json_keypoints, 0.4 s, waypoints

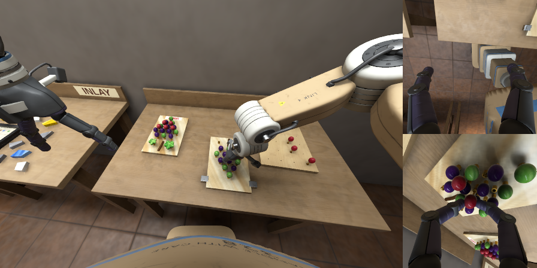R 415 -124 77, 45 0 -89, -64 70 -32, 16, tips 0 -16 145, 0 17 146. L 274 271 320, 0 0 -100, 0 -100 0, 126, tips 0 75 146, 0 -74 147. Base. Camera 97 1 558, 66 0 -75, -1 -100 0
{"right": {"points": [361.3, -124.1, 184.7, 426.5, -137.0, 83.3, 403.6, -111.7, 71.7], "thumb": [0.0, -15.6, 145.2], "index": [0.0, 16.9, 146.2]}, "left": {"points": [274.7, 271.4, 440.2, 274.5, 198.3, 320.2, 274.4, 344.4, 320.2], "thumb": [0.0, 74.6, 146.0], "index": [0.0, -74.0, 146.6]}, "base": [0.0, 0.0, 0.000]}

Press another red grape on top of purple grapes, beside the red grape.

{"right": {"points": [359.6, -123.8, 168.0, 420.4, -131.6, 64.3, 406.7, -116.4, 57.4], "thumb": [0.0, 6.4, 134.5], "index": [0.0, -16.0, 128.2]}, "left": {"points": [274.2, 271.5, 440.3, 274.1, 198.5, 320.3, 274.0, 344.6, 320.4]}, "base": [0.0, 0.1, 0.000]}
